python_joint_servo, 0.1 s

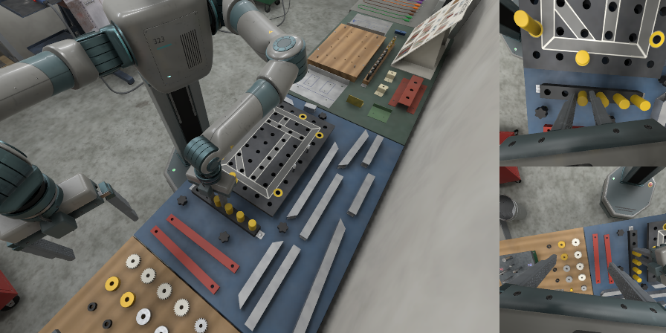R joints 116 60 -98 93 -76 103 -146, 586 -438 259, 0 0 -100, 0 100 0, 128. L joints 96 -7 -103 76 99 -78 22, 577 -169 49, 0 0 -100, 86 51 0, 34. Torso joints 672. Base. Camera 899 -263 755, -44 30 -85, 60 80 -2
right.servo_j([2.016, 1.041, -1.717, 1.629, -1.334, 1.795, -2.543])
right.gripper.move(0.128)
left.servo_j([1.676, -0.123, -1.799, 1.324, 1.733, -1.360, 0.377])
left.gripper.move(0.034)
torso.move(0.672)
base.move(0.000, 0.000, 0.000)

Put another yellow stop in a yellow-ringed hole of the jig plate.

left.servo_j([1.675, -0.125, -1.809, 1.323, 1.734, -1.350, 0.377])
